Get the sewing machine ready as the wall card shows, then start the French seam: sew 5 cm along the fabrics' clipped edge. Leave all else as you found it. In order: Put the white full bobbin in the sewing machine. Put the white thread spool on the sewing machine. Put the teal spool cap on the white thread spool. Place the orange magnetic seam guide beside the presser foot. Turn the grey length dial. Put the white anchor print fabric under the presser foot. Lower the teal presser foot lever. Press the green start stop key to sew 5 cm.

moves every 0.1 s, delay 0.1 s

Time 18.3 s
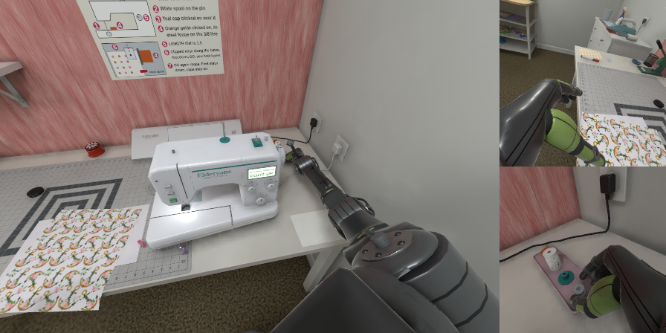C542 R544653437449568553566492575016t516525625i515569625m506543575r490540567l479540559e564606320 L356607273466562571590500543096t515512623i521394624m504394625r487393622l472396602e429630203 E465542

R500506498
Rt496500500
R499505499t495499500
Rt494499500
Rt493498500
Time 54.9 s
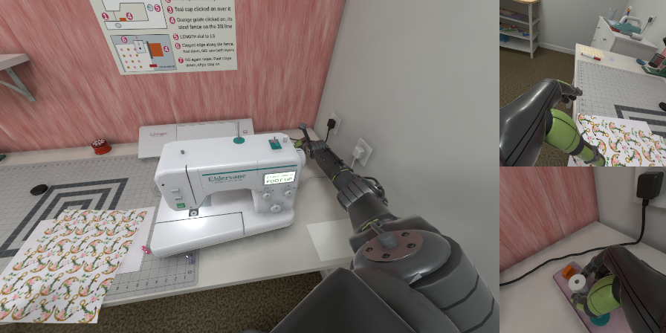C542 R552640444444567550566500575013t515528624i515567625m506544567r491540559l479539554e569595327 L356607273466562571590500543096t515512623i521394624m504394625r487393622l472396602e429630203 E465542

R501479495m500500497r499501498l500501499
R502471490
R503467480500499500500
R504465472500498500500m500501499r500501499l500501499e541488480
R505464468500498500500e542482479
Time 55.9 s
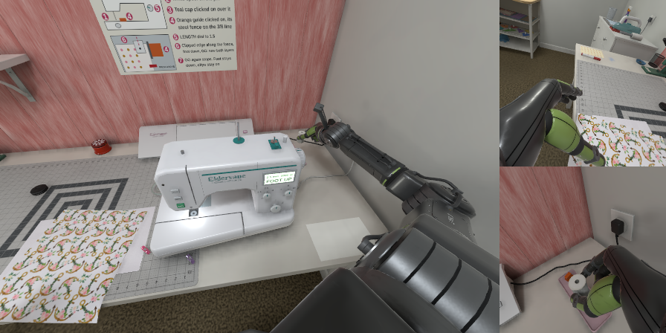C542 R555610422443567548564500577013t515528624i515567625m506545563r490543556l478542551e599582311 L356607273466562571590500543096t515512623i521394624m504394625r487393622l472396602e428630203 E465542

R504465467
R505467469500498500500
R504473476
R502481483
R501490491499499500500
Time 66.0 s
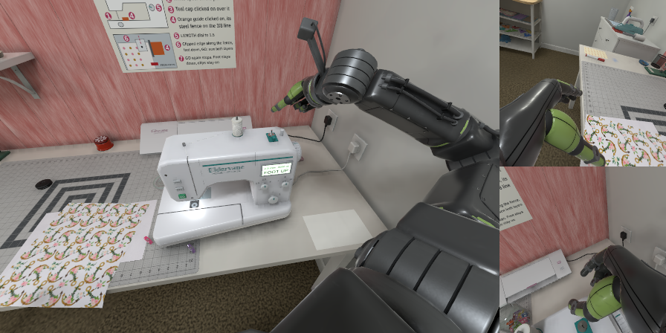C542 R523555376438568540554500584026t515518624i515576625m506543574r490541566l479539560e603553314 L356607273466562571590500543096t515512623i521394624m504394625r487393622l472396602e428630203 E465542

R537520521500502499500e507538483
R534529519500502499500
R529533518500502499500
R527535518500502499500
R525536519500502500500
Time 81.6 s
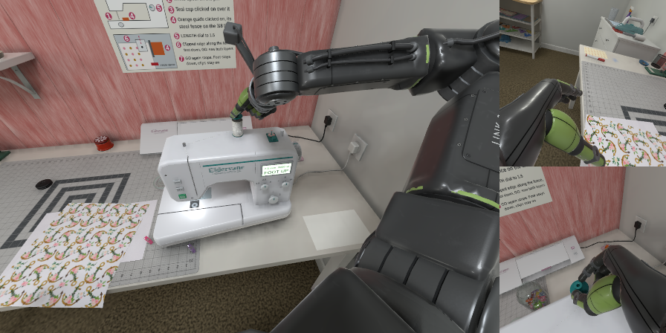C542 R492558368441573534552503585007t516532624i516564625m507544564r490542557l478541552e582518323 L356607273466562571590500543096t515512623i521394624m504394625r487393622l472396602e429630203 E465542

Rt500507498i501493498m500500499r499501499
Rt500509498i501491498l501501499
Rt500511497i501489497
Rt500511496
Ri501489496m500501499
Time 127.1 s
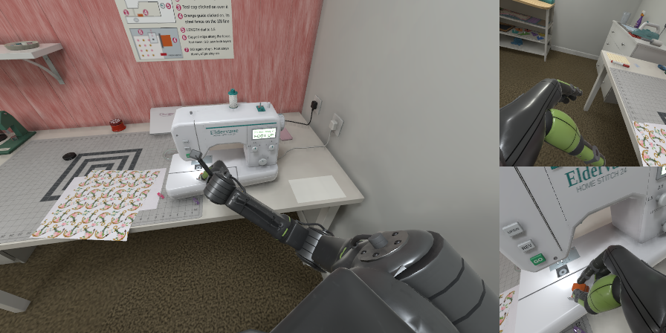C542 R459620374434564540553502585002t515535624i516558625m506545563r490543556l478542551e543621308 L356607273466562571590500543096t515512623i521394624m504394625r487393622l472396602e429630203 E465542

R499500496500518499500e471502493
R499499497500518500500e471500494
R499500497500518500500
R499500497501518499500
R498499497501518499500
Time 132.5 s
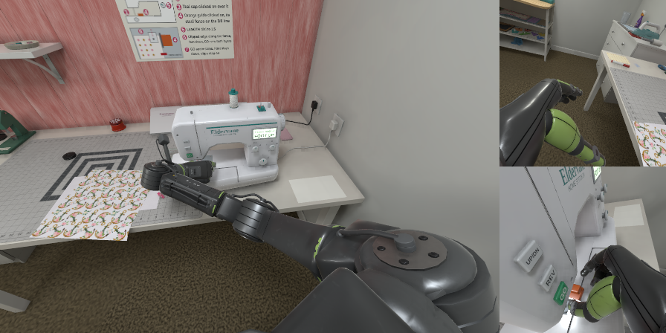C542 R457621386488564576599501515028t515517624i515576626m506543574r490540566l479540559e503601316 L357607273466562571590500543096t515512623i521394624m504394625r487393622l472396602e429630203 E465542

R508495492503483499500
R508496495502483499500
R508497496501483499500e534508506
R507498497501483499500e535505507
R507497498501483499500
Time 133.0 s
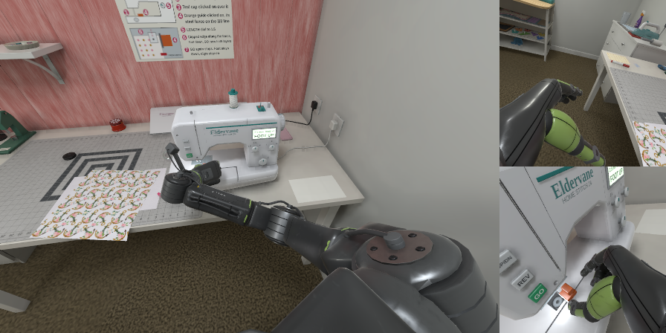C542 R459619382465561571589498545028t515517624i515576626m506543574r490540566l479539560e522610318 L357607273466562571590500543096t515512623i521394624m504394625r487393622l472396602e429630203 E465542

R507497497501483499500
R506497497501483499500
R505498498501483499500
R504498499501483499500
R503498498501482499500e532493506
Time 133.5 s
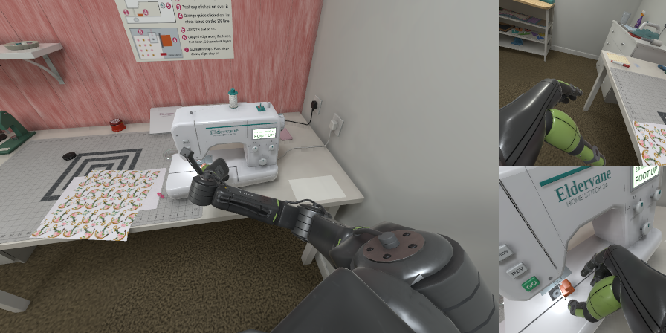C542 R461618380445561557570495572028t515517624i515576626m506543574r490540566l479539560e540611320 L357607273466562571590500543096t515512623i521394624m504394625r487393622l472396602e429630203 E465542

R502498498502482499500
R501499498501483499500
R500499498501483500500
R500499499501483500500
R500500499501482499500e525485506
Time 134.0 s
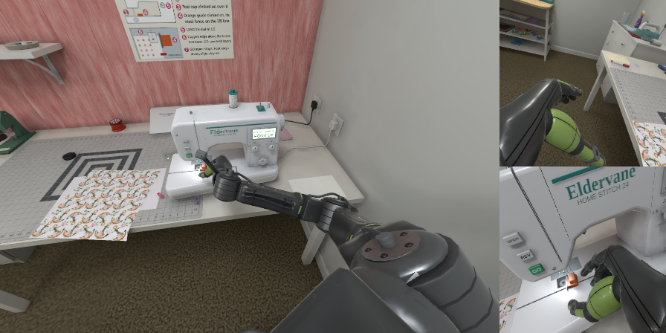C542 R461618378430561537542493590028t515517624i515576626m506543574r490540566l479539560e556607323 L356607273466562571590500543096t515512623i521394624m504394625r487393622l472396602e429630203 E465542

R499500498502482499500
R499499498502483499500
R499499498501485499500
R499499499500488500500
R500499499500493500500
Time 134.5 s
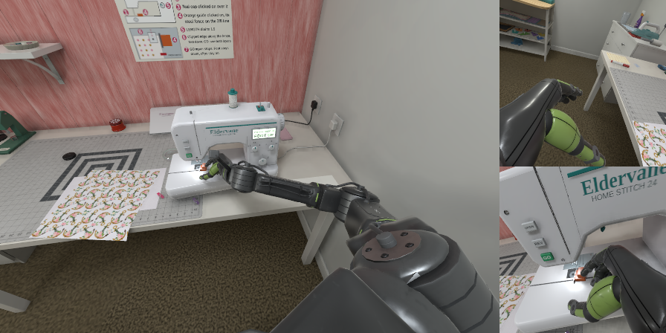C542 R460619377423561515512490599028t515517624i515576626m506543574r490540566l479539560e567600325 L356607273466562571590500543096t515512623i521394624m504394625r487393622l472396602e429630203 E465542

hold
R500498499501499500500
hold
hold
R497502498497502500500
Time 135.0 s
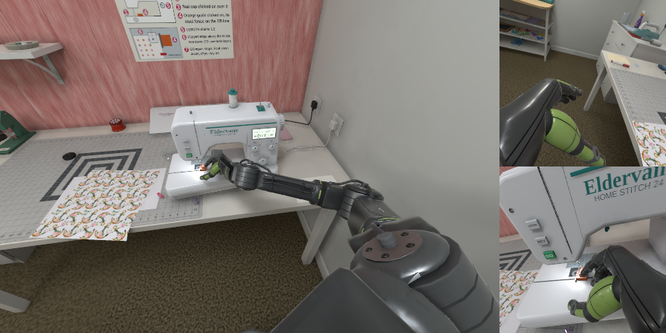C542 R459619377422561512507490599028t515517624i515576626m506543574r490540566l479539560e568598326 L356607273466562571590500543096t515512623i521394624m504394625r487393622l472396602e429630203 E465542

R494506497493505500500
R492508499492506501500
R492509502493505501500
R495505503496503500500
R498501504e496497503
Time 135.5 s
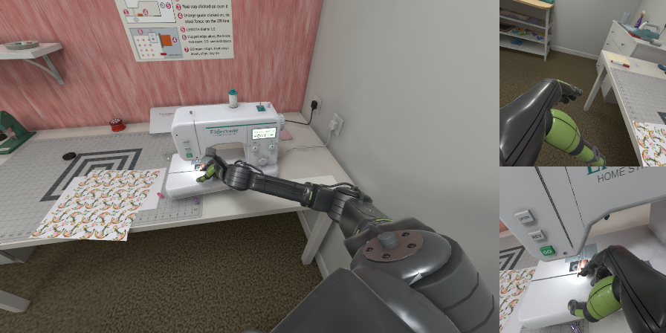C542 R456623377422562511515501599028t515517624i515576626m506543574r490540566l479539560e563601326 L356607273466562571590500543096t515512623i521394624m504394625r487393622l472396602e429630203 E465542

R500499504
R501498504
R504495500503498499500
R508491497506495499500
R511490498507494499500
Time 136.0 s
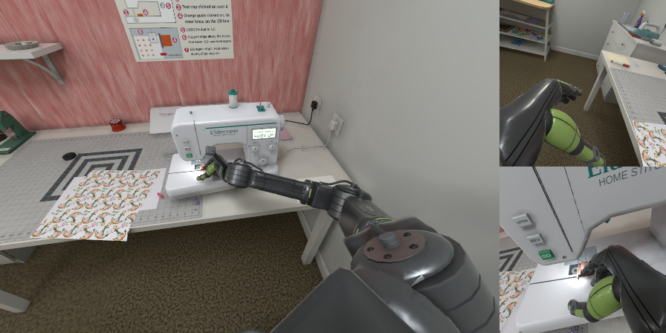C542 R457622379423562512514499599028t515517624i515576626m506543574r490540566l479539560e563599327 L357608273466562571590500543096t515512623i521394624m504394625r487393622l472396602e429630203 E465542

R511490500506495499500
R507493501504497500500
R502497500
hold
hold
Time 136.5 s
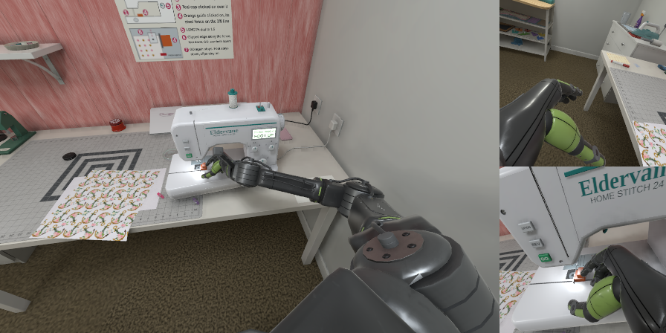C542 R460619379422562511507491599028t515517624i515576626m506543574r490540566l479539560e569596326 L356607273466562571590500543096t515512623i521394624m504394625r487393622l472396602e429630203 E465542

hold
hold
hold
R500498498
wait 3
R496500504
R492501508
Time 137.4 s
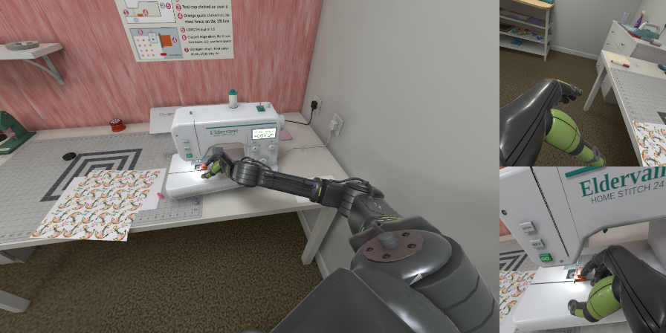C542 R460619379422562511508491599028t515517624i515576626m506543574r490540566l479539560e568597326 L356607273466562571590500543096t515512623i521394624m504394625r487393622l472396602e429630203 E465542

R490504510
R491506511
R494505509
R498504506
R499503506
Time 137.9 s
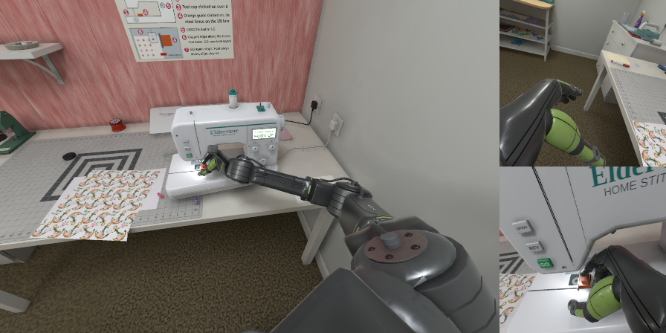C542 R456621385422562511507491599027t515517624i515575625m506543574r490540566l479539560e563598328 L357607273466562571590500543096t515512623i521394624m504394625r487393622l472396602e429630203 E465542

R499503509499501499500
R499503510i499503500
R499503511i499505500
R499503510i499507500
R499504509
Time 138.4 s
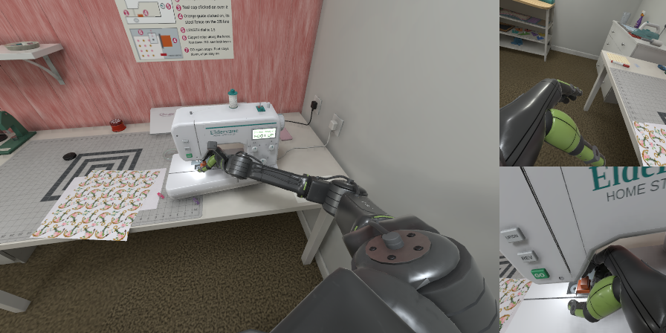C541 R455621390423562512508491599027t515517624i516574625m506544574r490540566l479539560e560598329 L356607273466562571590500543096t515512623i521394624m504394625r487393622l472396602e429630203 E465542

R499503508i499503500
R499498507i500499500
R499498506e498495504
R500499506i500497500
R500499506500500500500
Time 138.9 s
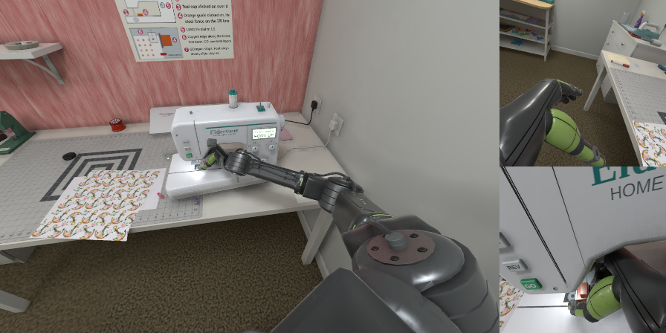C542 R454623395423563511508492599029t515517624i515578625m506544574r490540566l479539560e558596330 L357607273466562571590500543096t515512623i521394624m504394625r487393622l472396602e429630203 E465542

R499499504
R500499502
R500499500
R501498499
R501497498
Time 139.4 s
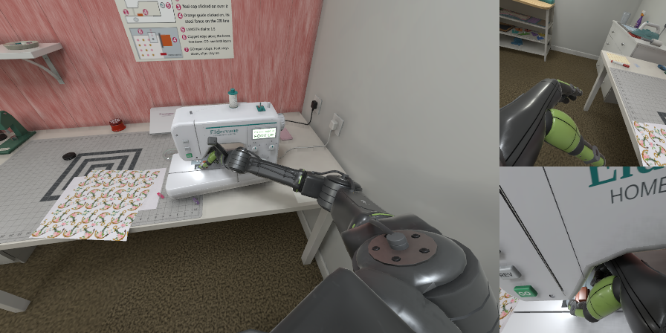C542 R454623396423563511508492599028t515517624i515576625m506544574r490540566l479539560e557595331 L357607273466562571590500543096t515512623i521394624m504394625r487393622l472396602e429630203 E465542

R501497496
R501496494
R504493493
R509491491
R519493485
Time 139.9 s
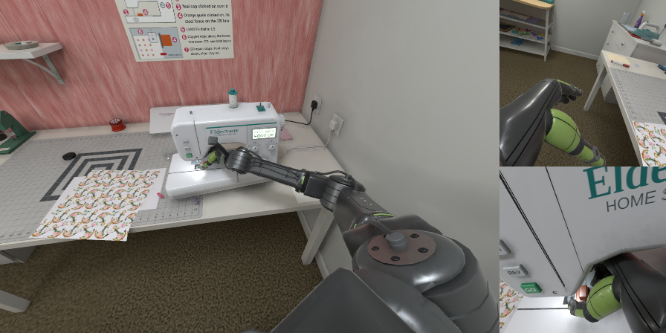C542 R455621394423562511508492599028t515517624i515576625m506544574r490540566l479539560e559595331 L357607273466562571590500543096t515512623i521394624m504394625r487393622l472396602e429630203 E465542

R525495480
R523497482
R516497487
R508498493
hold
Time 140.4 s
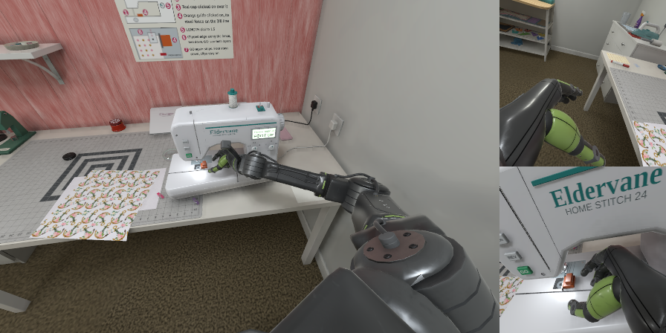C542 R466619386423562512508492599028t515517624i515576625m506544574r490540566l479539560e571594327 L356607273466562571590500543096t515512623i521394624m504394625r487393622l472396602e429630203 E465542

hold
hold
R494499497
R487500494e490503503
R480501492
R476501491
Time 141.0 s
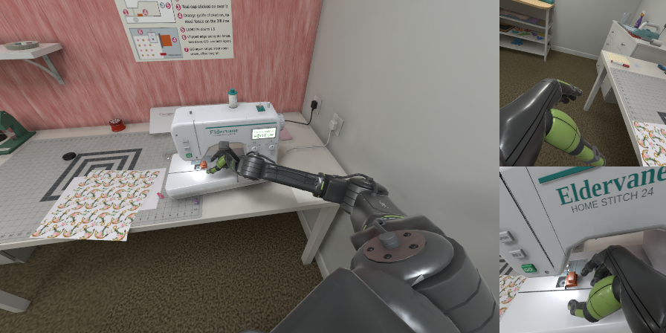C542 R463619385423563511508492599028t515517624i515576625m506544574r490540566l479539560e569594328 L356607273466562571590500543096t515512623i521394624m504394625r487393622l472396602e429630203 E465542

R483504493
R493506498
R498505502
R499502505
R499500507
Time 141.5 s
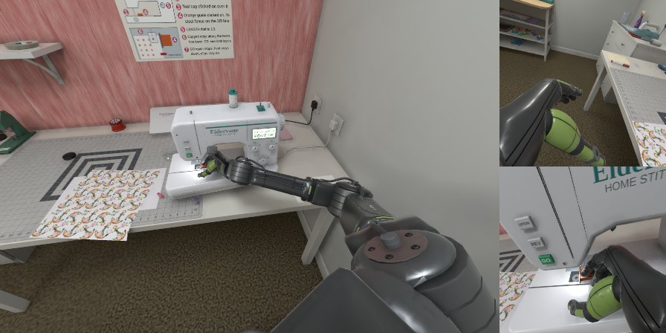C542 R456622383423563511508492599028t515517624i515576625m506544574r490540566l479539560e563598328 L357607273466562571590500543096t515512623i521394624m504394625r487393622l472396602e429630203 E465542

R499499508
R499499508
R499499508i500502501
R499499508i500505501
R498500509i500508502
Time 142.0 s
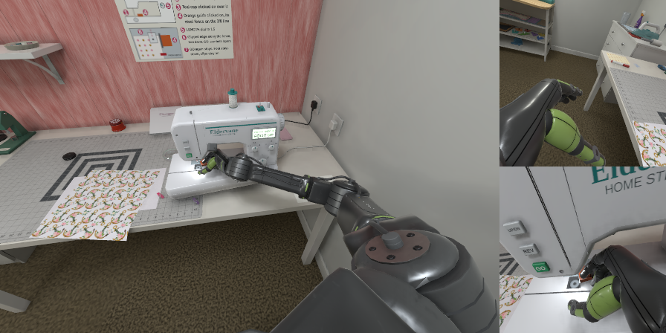C541 R455622388423562511508492599025t515517624i515570624m507543574r490540566l479539560e561597329 L356607273466562571590500543096t515512623i521394624m504394625r487393622l472396602e429630203 E465542

R497501510i500510501
R498501509i500511501
R499502507i499511501
R501502505
R502502503i498510500
